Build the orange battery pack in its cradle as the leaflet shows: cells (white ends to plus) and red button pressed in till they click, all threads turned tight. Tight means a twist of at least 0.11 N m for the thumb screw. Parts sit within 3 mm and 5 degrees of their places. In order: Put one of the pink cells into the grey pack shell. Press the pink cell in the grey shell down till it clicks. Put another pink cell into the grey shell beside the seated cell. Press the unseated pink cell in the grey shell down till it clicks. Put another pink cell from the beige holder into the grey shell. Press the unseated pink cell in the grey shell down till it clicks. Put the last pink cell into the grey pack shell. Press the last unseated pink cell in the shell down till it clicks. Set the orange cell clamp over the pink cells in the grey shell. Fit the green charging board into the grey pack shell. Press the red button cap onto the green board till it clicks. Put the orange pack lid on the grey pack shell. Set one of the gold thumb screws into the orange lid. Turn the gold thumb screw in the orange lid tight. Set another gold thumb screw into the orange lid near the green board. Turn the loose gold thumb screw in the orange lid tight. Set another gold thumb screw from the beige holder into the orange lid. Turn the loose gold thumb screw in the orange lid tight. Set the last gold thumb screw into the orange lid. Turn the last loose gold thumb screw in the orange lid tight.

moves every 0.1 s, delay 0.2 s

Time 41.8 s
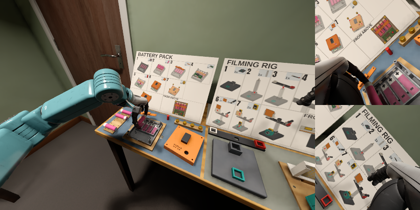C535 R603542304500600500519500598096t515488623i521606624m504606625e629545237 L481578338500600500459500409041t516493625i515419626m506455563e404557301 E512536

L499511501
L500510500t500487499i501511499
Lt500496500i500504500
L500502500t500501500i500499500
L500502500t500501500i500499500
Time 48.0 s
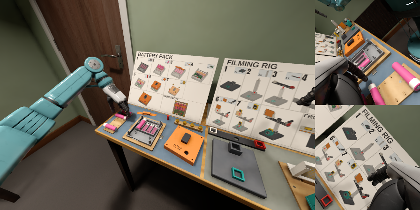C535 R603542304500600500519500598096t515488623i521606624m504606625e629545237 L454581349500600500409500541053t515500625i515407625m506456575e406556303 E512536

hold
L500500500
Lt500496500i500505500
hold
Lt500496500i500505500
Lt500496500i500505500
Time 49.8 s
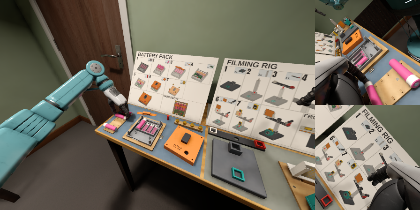C535 R603542304500600500519500598096t515488623i521606624m504606625e629545237 L454583349500600500409500541040t515492625i515418625m506456570e406557302 E512536

L500490500m500500497
L500480500500498500500
L502472499500489500500m500500497e493487500
L505468498499479500500
L511469495500470500500
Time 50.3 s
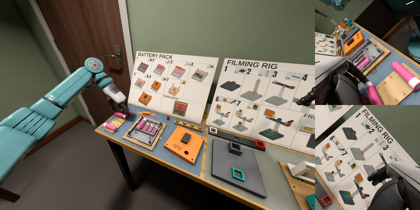C535 R603542304500600500519500598096t515488623i521606624m504606625e629545237 L454579349500600500408500540040t515492625i515418625m507456565e406555303 E512536

L518473492500465500500m500499499
L526481488500463499500
L533488486500462499500
L538495483500462499500
L540500482500463499500
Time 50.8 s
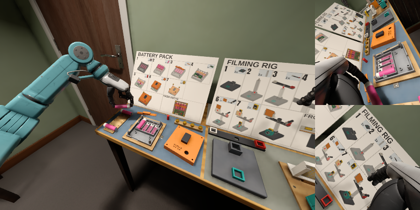C535 R603542303500600500519500598096t515488623i521606624m504606625e629545237 L462565346499600500401499488040t515492625i515418625m506455563e399551299 E512536

L538507483500463499500
L533513486499463499500e517498510
L524520490500463499500
L516525493500466499500
L508526496500477499500
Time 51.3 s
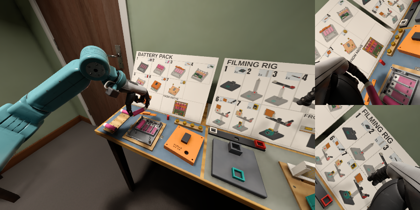C535 R603542303500600500519500598096t515488623i521606624m504606625e629545238 L481567338499600500430499428041t515492625i515418625m506455563e402551301 E512536

L503521498500489500500
L500512500
L500504500500499500500
Lt500483499
hold
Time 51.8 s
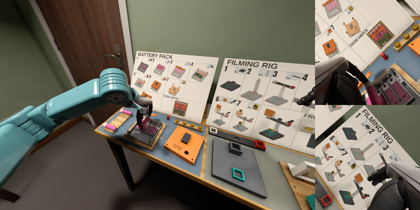C535 R603542303500600500519500598096t515488623i521606624m504606625e629545237 L485577336500600500459500409041t515492625i515418625m506455563e408555303 E512536

hold
L500505500
L499511500500501500500
L499513500
L500511500t500487499i501512499
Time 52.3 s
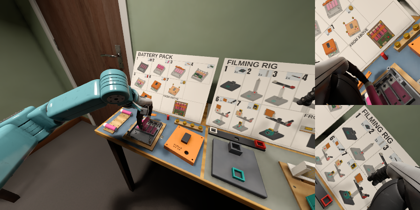C535 R603542303500600500519500598096t515488623i521606624m504606625e629545237 L485578336500600500459500409041t515492625i515418625m506455563e407555303 E512536

L500506500t500496500i500504500
Lt500501500i500499500
Lt500501500i500499500
Lt500502500i500498500
Lt500502500i500498500
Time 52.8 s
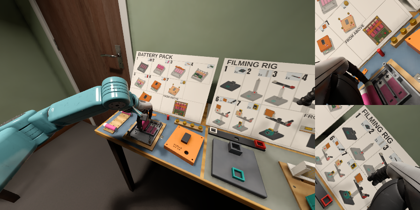C535 R603542303500600500519500598096t515488623i521606624m504606625e629545238 L485582336500600500459500409042t515493625i515417625m506455563e406558302 E512536

Lt500503500i500497500
Lt500502500i500497500
Lt500499500i500497500
Li500497500
hold
L500496500i500498500
L500492500t500499500i501500500m500501511
L501490500t500493500
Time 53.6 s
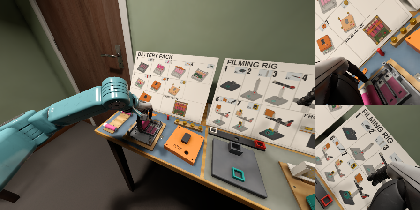C535 R603542303500600500519500598096t515488623i521606624m504606625e629545237 L485582336500600500459500409046t515495625i515412625m506455563e406558302 E512536

L501491500t500490500i500501500
L500493500500499500500t500490500
L500495500t500501500i500504500
L500499500t500498500i500510500m500500499
L500502500i500505500m500500501
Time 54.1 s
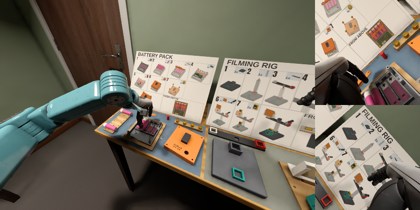C535 R603542303500600500519500598096t515488623i521606624m504606625e629545237 L485578336500600500459500409036t515486625i515412625m506456574e407556303 E512536

L500504500t500498500i500505500
L500504500t500497500i500505500
L500505500t500501500i500502500
L500506500t501494499i501506499m500500499
L500507500t501488498i501512498m500500497
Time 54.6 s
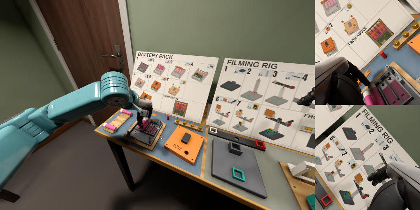C535 R603542303500600500519500598096t515488623i521606624m504606625e629545237 L485579336500600500459500409031t515485625i515421625m506456575e407556303 E512536

L500508500t501483497i501516497
L500509500i501515498m500500497
L500508500m500500497
Lm500500497
Lt502484498m500500497
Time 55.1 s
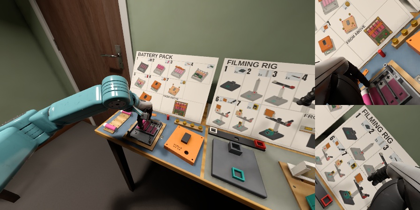C535 R603542304500600500519500598096t515488623i521606624m504606625e629545238 L485581336500600500459500409029t515484624i515423625m506456571e407558303 E512536

Lt502485498i502514498m500500497
Lt501486498i501513498m500500497
Lt501488498i501511498m500500497
Li501510499m500500497
Lt501489499i501509499m500500497
L499501500t501490499i501508499m500500499
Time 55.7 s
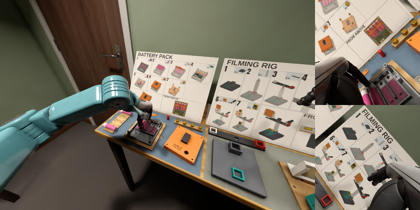C535 R603542304500600500519500598096t515488623i521606624m504606625e629545238 L485581336500600500460500409029t515484624i515424625m507456566e407558303 E512536

L499491500t501495500i501504500m500500504
L498480500500495500500t500503500i500497500m500500506e503486504
L497471500500486500500t500515500i500485500m500500506
L491469499500476500500t500520500i500480500m500500506e510474508
L482474499500469500500i500486500m500500505e504466505
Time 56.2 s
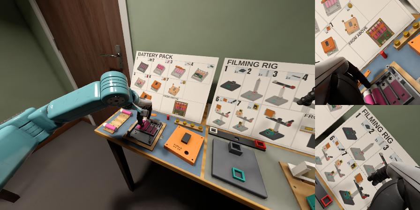C535 R603542303500600500519500598096t515488623i521606624m504606625e629544237 L485579336500600500460500408022t515479624i516428625m507456566e408555303 E512536

L471480498500465500500e494462500
L462488497500464500500e488465495
L456494497500464500500e483468490
L453498497500464500500e481471487
L454501496500464500500e482472486
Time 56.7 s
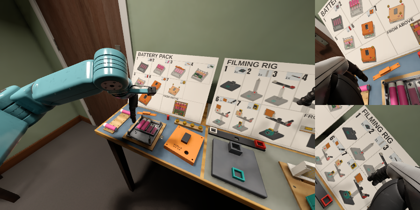C535 R603542303500600500519500598096t515488623i521606624m504606625e629545238 L473566335500600500516500401053t515500624i515407625m507456574e407539304 E512536

L457506497499464501500e487472487
L464512498499464501500e493475490
L473519498500466500500e499484495
L483521499500471500500e505489500
L492520500500479501500e509491503
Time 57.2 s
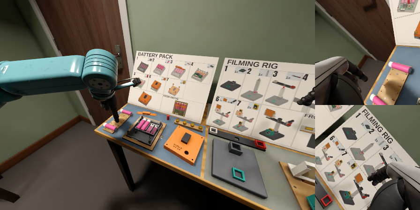C535 R603542303500600500519500598096t515488623i521606624m504606625e629544237 L452567333500600500568500427053t515500624i515407625m507456574e399524297 E512536

L497513500500488501500e507496503
L499505499500495500500e503498501
hold
L501501501
hold
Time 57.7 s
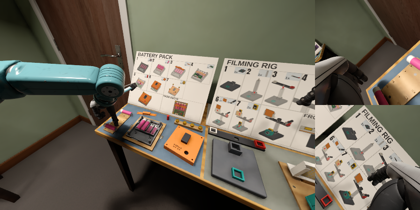C535 R603542304500600500519500598096t515488623i521606624m504606625e629545238 L446576332500600500591500459053t515500624i515407625m507456574e402521298 E512536

L500501500
L500505500
L500510500e503499501
L501513500e503498501
L501512500e503498501
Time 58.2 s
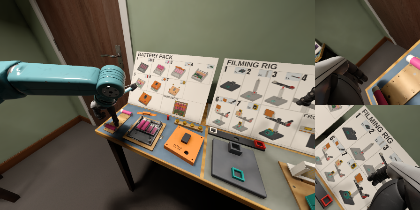C535 R603542304500600500519500598096t515488623i521606624m504606625e629545237 L446577333500600500591500459053t515500624i515407625m507456574e402521298 E512536

L500512500e503498501
L500510500e501498500
L500505500e502497500
Le501499500
hold
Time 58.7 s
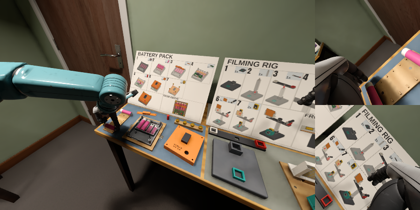C535 R603542303500600500519500598096t515488623i521606624m504606625e629544237 L446583332500600500591500459053t515500624i515407625m507456574e403520298 E512536

Lt500496500i500503500
Lt500494500i500505500
Lt500494500i500505500
Lt500494500i500505500
Lt500494500i500505500
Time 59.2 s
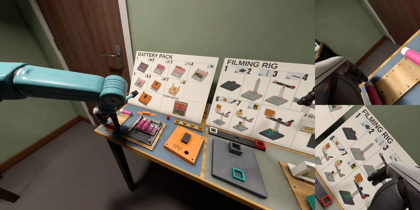C535 R603542303500600500519500598096t515488623i521606624m504606625e629544238 L446583332500600500591500459051t515498624i515409625m507456574e403520298 E512536

Lt500495500i500505500
Lt500500501i500501500
Lt500495500i500506500
Lt501488500i501512500m500500497
Lt501483499i501517499
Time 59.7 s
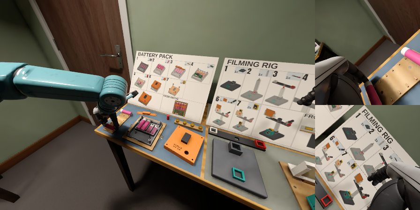C535 R603542303500600500519500598096t515488623i521606624m504606625e629545238 L446583332500600500591500459042t515492624i515414625m507456574e403520298 E512536

Lm500500497
Lt501483498m500500497
Lm500500497
Lm500500497
Li501516499m500500497
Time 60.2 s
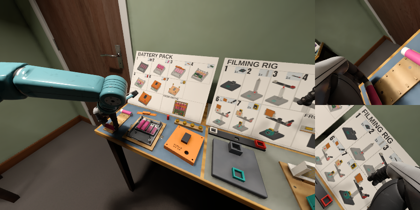C535 R603542303500600500519500598096t515488623i521606624m504606625e629545238 L446583332500600500591500459039t515490625i515416625m507456570e403520298 E512536

hold
L500495500m500500497
Re500500499 L500485500e501486495
L501474500500506500500t500484499m500500497e499477490
L504466500500516500500
L511466500500526500500
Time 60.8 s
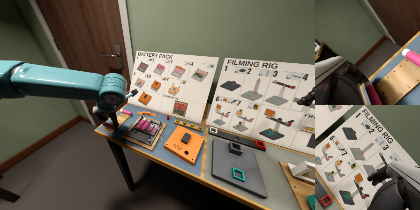C535 R603542303500600500519500598096t515488623i521606624m504606625e629545237 L446581332500600500591500459039t515490624i515416626m507456565e403518298 E512536

L522469501500533500500m500499499
L534477501500536500500
L544487500500537500500e509493502
L551494500500537500500e513497507
L555498501500537500500
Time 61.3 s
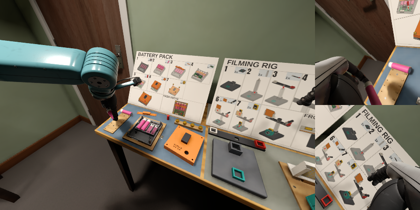C535 R603542303500600500519500598096t515488623i521606624m504606625e629545238 L455565333500600500562500422040t515490624i515416626m507455563e401510293 E512536

L554503501500537499500
L550508501500538499500
L540516500500537499500
L529526500500536499500e498518507
L517530501500528499500
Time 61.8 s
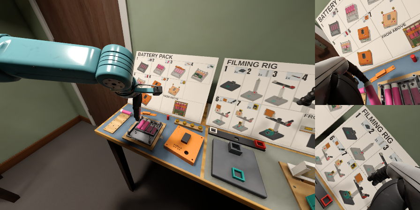C535 R603542303500600500519500598096t515488623i521606624m504606625e629545238 L482565333499600500499500400040t515490624i515416626m507455563e409511298 E512536

L507527500499516499500
L501519500499507499500
L500509500
hold
hold
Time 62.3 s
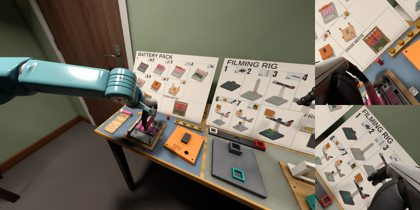C535 R603542303500600500519500598096t515488623i521606624m504606625e629545238 L491577333499600500459499409040t515490624i515416626m507455563e408519301 E512536

L500505499500499499500
L500510498
L500512499500499500500
L500511500t501488499i501513499
L500507500t500496500i500504500
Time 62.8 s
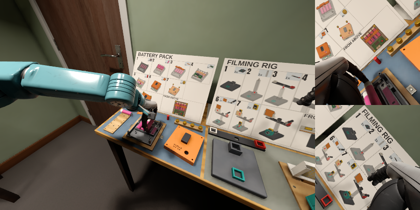C535 R603542304500600500519500598096t515488623i521606624m504606625e629545238 L491580333501600500459500409040t515490624i515416626m507455563e408521301 E512536

Lt500501500i500499500
Lt500501500i500498500
Lt500502500i500498500
Lt500502500i500497500
Lt500503500i500496500
hold
L500500500i500496500
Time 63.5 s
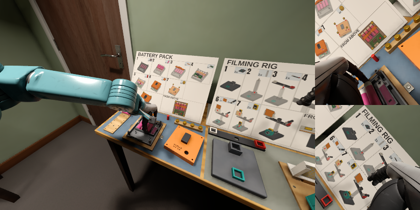C535 R603542304500600500519500598096t515488623i521606624m504606625e629545238 L491582333500600500460500408045t515494624i515413625m507455563e408522302 E512536

L500496500
L500492500t500498500m500501512
L500490501t500492500
L500491502t500489500
L500493501t500489500
L500496501t501499500i501505500
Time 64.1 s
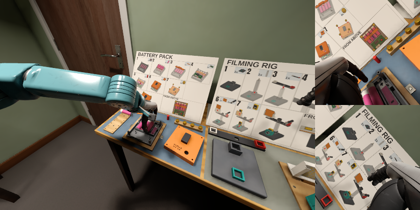C535 R603542303500600500519500598096t515488623i521606624m504606625e629545238 L491580333500600500460500409043t515491624i515409625m507457573e408521302 E512536

Lt500502500i500502500
L500502500t500498500i500506500
L500503500t500498500i500510500
L500504500i500512500
L500505500t500498500i500505500
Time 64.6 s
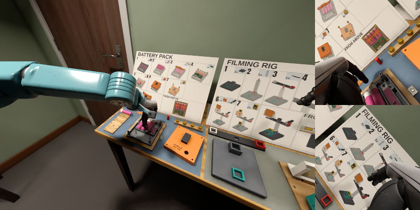C535 R603542303500600500519500598096t515488623i521606624m504606625e629545238 L491579333500600500460500408035t515485625i515414625m507456574e408521301 E512536

L500506500t500501500i500501500
L500507500t501494499i501506499m500500499
L500508500t501493499i501507499m500500497
L500509500t501491499i501508499
L500507500t501491499i501508499m500500497e500499500
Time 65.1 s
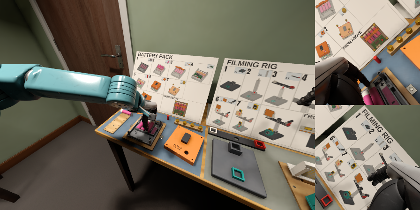C535 R603542304500600500519500598096t515488623i521606624m504606625e629545238 L491581334500600500460500408030t515484624i515423625m507456574e408522302 E512536

L499506499t501489499i501509499m500500497
Lt501488499i501510499m500500497
Lt501487498i501511498m500500497
L500506500t501486498i501513498m500500497
hold
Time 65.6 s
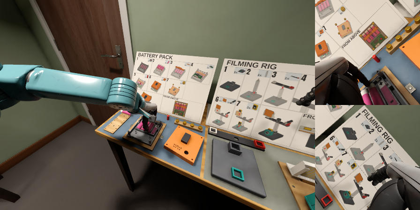C535 R603542304500600500519500598096t515488623i521606624m504606625e629545238 L491582334500600500460500408029t515484624i515423625m507456569e408522302 E512536

Lt501485498i501514498m500500497
hold
L499500500t501487498i501512498
L499491500t501493499i501506499m500500503
L498480501500495500500t501502500i501497500m500500506
L497470502500486500500t500517501i500482501m500499507
L492469506500476500500t500522501i500478501m500500506
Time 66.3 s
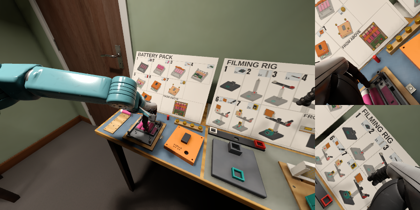C535 R603542304500600500519500598096t515488623i521606624m504606625e629545238 L491581334500600500460500409025t515481624i515426625m507456565e408521302 E512536

L485473512500469500500e513480497
L476481518500465500500i500493500e511483497
L469488523500464501500
L464495527500464501500
L461499529500464501500
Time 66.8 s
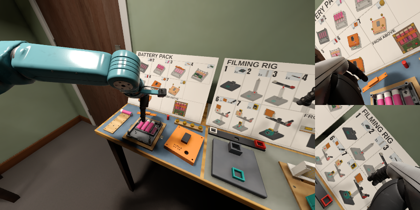C535 R603542303500600500519500598096t515488623i521606624m504606625e629545238 L484567338501600499503499400052t515499625i516407625m507456574e412512300 E512536

L461503529500464501500e504501502
L464506527501464501500e510503505
L470512523501465501500e513507508
L478520518500466501500e516510509
L485522511500471500500
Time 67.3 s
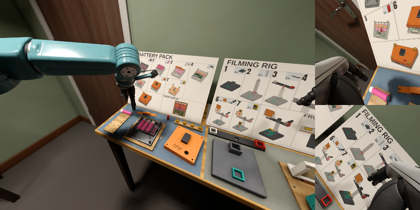C535 R603542303500600500519500598096t515488623i521606624m504606625e629545238 L465566352501600500563499423053t515500624i515406625m507456574e415512301 E512536

L493521505501479500500
L497515502501488501500
L499506501500495501500
L500501500
hold
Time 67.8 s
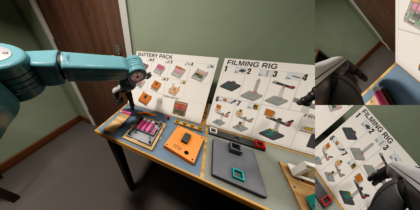C535 R603542303500600500519500598096t515488623i521606624m504606625e629545238 L457576358500600500591500458053t515500624i515406625m507456574e421518305 E512536

hold
L500505500
L500510500
L500513500
L500513500
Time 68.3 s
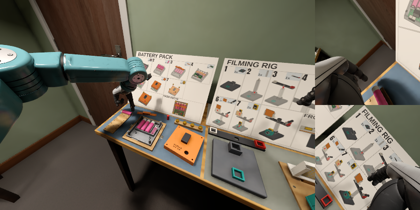C535 R603542304500600500519500598096t515488623i521606624m504606625e629545238 L457577358500600500591500459053t515500624i515406625m507456574e422519306 E512536

L500512500
L500510500
L500506500
hold
hold
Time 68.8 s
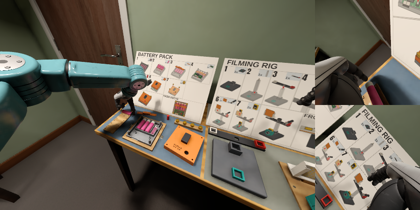C535 R603542303500600500519500598096t515488623i521606624m504606625e629545238 L457583358500600500591500459053t515500624i515406625m507456574e422522307 E512536

Lt500495500i500505500
hold
Li500505500
Lt500496500i499505500
Lt500496500i499505500
Lt500496500i500505500
Lt500496500i500505500
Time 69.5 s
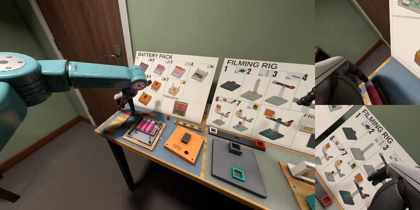C535 R603542304500600500519500598096t515488623i521606624m504606625e629545238 L457583358500600500591500459046t515495624i515412625m507456574e422522307 E512536

Lt500498500i500503500
Lt501492500i501508500m500500498
Lt501485499i502514499m500500497
Lt501484499i502515499m500500497
Lt501483499i501517498m500500497
Lm500500497
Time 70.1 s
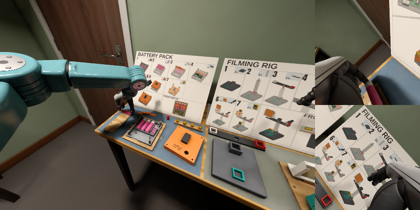C535 R603542304500600500519500598096t515488623i521606624m504606625e629545238 L457583358500600500591500459040t515492624i515417626m507456572e422522307 E512536

Lm500500497
Lt501483499m500500497
L500498500
L500490500m500500497
L501480500500502500500
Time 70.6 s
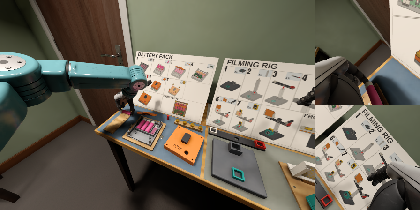C535 R603542304500600500519500598096t515488623i521606624m504606625e629545238 L457583358500600500591500459040t515492624i515417625m507456568e422522307 E512536

L503470498500511500500m500500497
L506464496500521500500e486479489
L514466490500530500500e484479487
L523472483500535500500m500499499e483484488
L533483476500537500500e488489491
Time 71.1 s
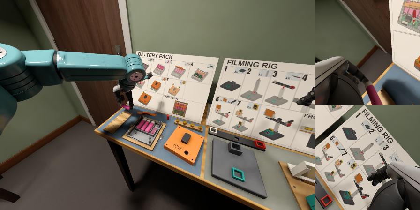C535 R603542304500600500519500598096t515488623i521606624m504606625e629545238 L459572357500600500584500446040t515492625i515417625m507456564e419516304 E512536

L540491471500537499500e494492494
L545498468499537500500
L547500468499537500500
L544504469500537499500
L539511472500537499500e500506503
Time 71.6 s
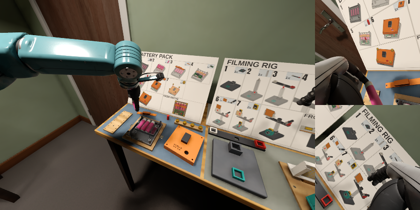C535 R603542303500600500519500598096t515488623i521606624m504606625e629545238 L476563344500600500533500406040t515492625i515417625m507455563e414510300 E512536

L529521479499536499500e495513504
L520529486499533500500e492520505
L510529493499522499500e492518504
L504524498499510499500e494513503
L500513500500503499500
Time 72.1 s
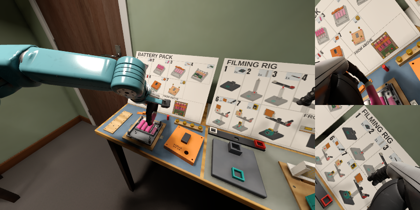C535 R603542304500600500519500598096t515488623i521606624m504606625e629545238 L495571332499600501468500405040t515492625i515417625m507455563e414515302 E512536

hold
L500501500
hold
hold
L500505501500501500500
